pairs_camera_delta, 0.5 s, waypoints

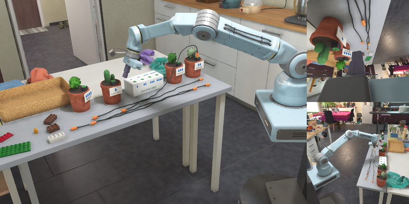R -129 -125 1442, -32 91 26, 55 41 -73, 0. Base. Camera 1484, -4 -89 -46

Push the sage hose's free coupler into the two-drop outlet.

position x=+5 y=+54 z=+16 rotation rx=-2.3 ry=-1.7 rz=+0.1 grip=+20 | base forward=+0 left=+0 turn_left=+0.0
